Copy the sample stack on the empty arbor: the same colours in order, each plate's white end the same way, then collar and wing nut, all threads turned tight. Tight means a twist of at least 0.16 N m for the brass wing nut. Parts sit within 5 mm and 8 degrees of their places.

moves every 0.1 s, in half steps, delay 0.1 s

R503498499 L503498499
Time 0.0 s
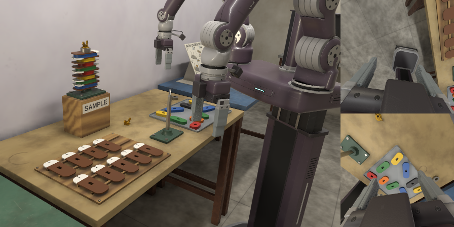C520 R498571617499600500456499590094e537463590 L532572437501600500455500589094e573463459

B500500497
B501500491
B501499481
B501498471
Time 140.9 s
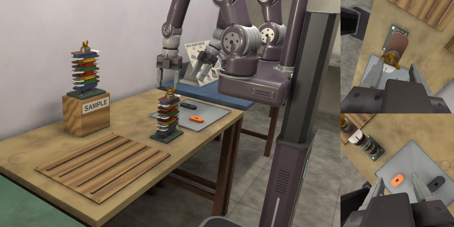C520 R539582610455587480460501592065e576464613 L505582558500600501404500527062e527462539

L451500459498468499500
L452500498500468500500
L460498528500468500500
L480498550499468502500
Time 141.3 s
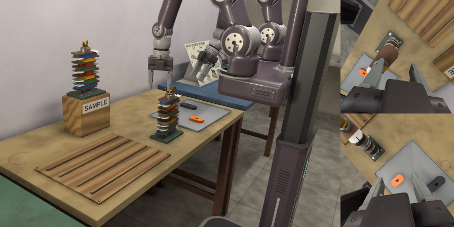C520 R538582610455587480460501592065e576464613 L496582553501600501400501503062e522462534

L503498556499468502500
L530498542499468502500
L548498515500468500500
L557498478502468501500
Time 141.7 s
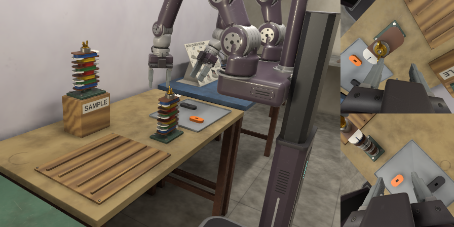C520 R538582610455587480460501592065e576464613 L498582562500600499402500480061e523464539

L552498448502468501500
Re501500498 L534498427501468498500e502478471
L516498429499470497500
L513502481499482497500
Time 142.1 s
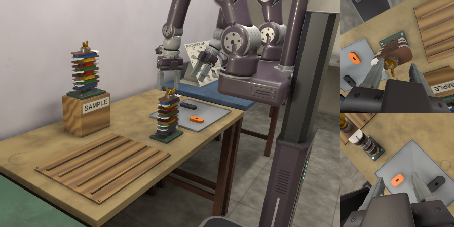C520 R539581610455587480460501592065e577464613 L507582552500600500409500458062e527460536

L515508535
L512512549
L508512532500500500500
L504508512
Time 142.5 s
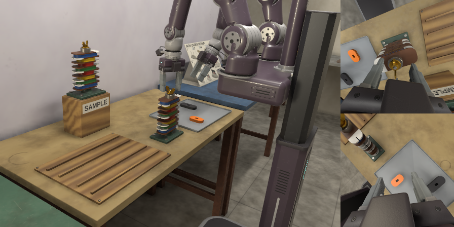C520 R538582610455587480460501592065e577464613 L509584557500600500412500453062e527461539

hold
hold
hold
L503500499500500500460
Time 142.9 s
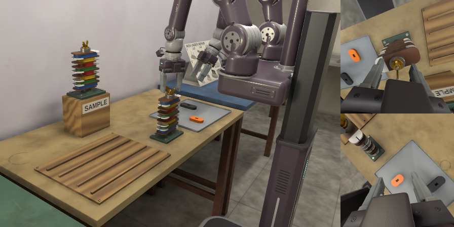C520 R538582610455587480460501592065e577464612 L509585558500600500412500453062e527462540

L503500499500500500460
L501498498500500500460
L501498498500500500478
hold
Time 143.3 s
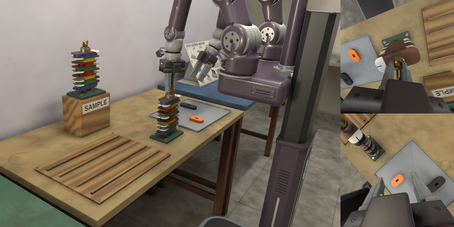C520 R538582610455587480460501592065e577464613 L509585558501600500412500453016e526462540

hold
L503498499500508500500
L503498499500544500500
L502498501500582500500
L502498501500602500500
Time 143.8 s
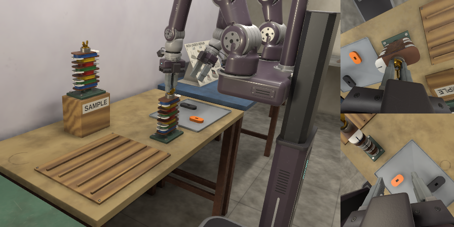C520 R538582610455587480460501592065e577464612 L509585557500600500407500464016e527462540

L502498501502608501500
L503498499502608501500
L504498499500608500500
L504498499500608500500
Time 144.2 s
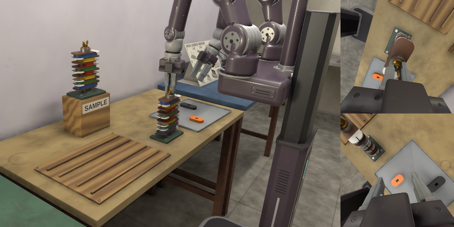C520 R538582610455587480460501592065e577464613 L509585558500600500408500539016e527462540

L504498499500602500500
L504498499500566500500
hold
hold
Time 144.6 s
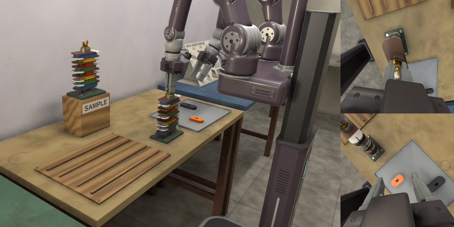C520 R538582610455587480460501592065e577464612 L509585558500600500449500586017e527462540

hold
L503498499500508500529
hold
L503498499
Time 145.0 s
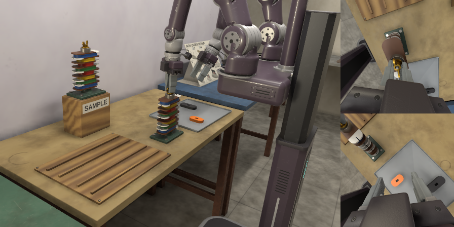C520 R538582610455587480460501592065e577464612 L509585558500600500450500587032e527462540

hold
L501490498
L501472498
L500452487
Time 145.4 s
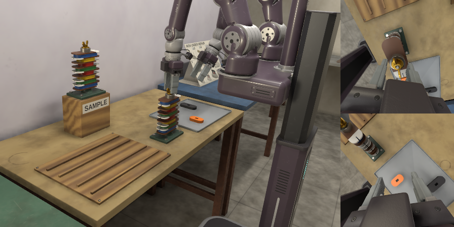C520 R538582610455587480460501592065e577464613 L509584558500600500452500588046e527462540

L495436466
L487440440
L479458414
L476474400
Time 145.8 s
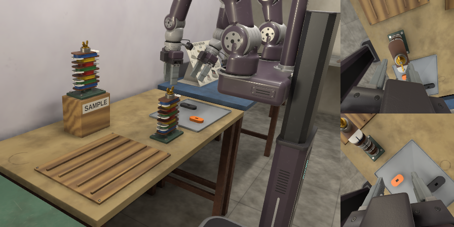C520 R539582610455587480460501592065e577464613 L508573551500600501452499588046e533454530

L476480398497500501500
L482482411
L488486432
L493492459
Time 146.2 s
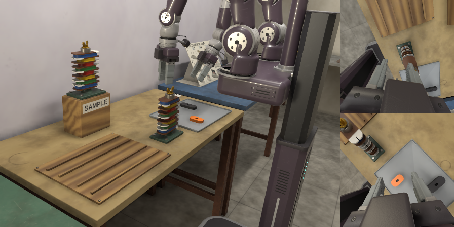C520 R538582610455587480460501592065e577464613 L503568532500600501453499588046e534450518

L498496482
hold
hold
hold
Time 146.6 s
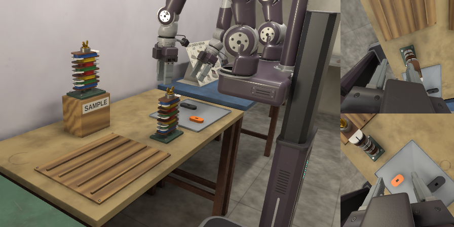C520 R538582610455587480460501592065e577464613 L502568527500600500453500588046e535450515

hold
hold
hold
hold
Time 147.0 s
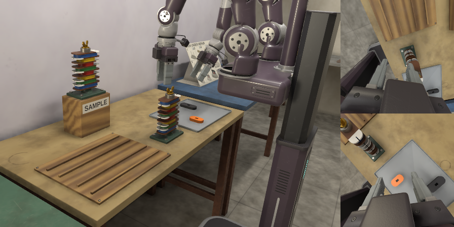C520 R538582610455587480460501592065e577464613 L502568527500600500453500588046e535450515

hold
hold
hold
hold
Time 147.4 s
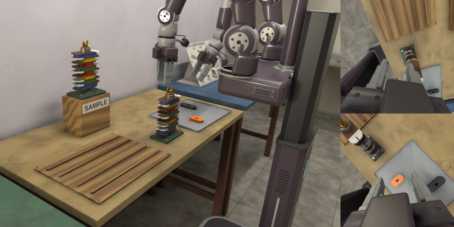C520 R538582610455587480460501592065e577464613 L502568527500600500453500588046e535450515

done
